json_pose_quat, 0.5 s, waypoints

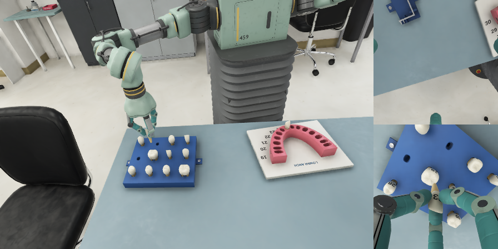R 436 -451 148, 0 0 -100, 10 100 0, 12, tips 0 -14 145, 12 6 146, -12 7 146. L 575 323 291, 0 0 -100, 0 -100 0, 142, tips 0 82 147, 71 -41 147, -71 -41 147. Base. Camera 987 -313 628, -76 -1 -65, 9 99 -13
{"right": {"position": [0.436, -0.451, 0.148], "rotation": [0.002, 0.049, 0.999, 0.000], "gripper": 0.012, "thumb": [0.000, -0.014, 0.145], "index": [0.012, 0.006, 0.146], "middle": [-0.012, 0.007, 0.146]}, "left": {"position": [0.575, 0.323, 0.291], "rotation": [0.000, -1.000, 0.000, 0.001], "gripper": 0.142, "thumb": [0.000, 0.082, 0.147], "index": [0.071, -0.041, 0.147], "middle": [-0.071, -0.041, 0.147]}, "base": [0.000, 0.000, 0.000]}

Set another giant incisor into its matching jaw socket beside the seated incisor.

{"right": {"position": [0.434, -0.242, 0.151], "rotation": [0.001, -0.080, 0.997, 0.000], "gripper": 0.000, "thumb": [0.000, -0.001, 0.139], "index": [-0.006, -0.003, 0.135], "middle": [0.005, -0.003, 0.134]}, "left": {"position": [0.576, 0.323, 0.291]}}
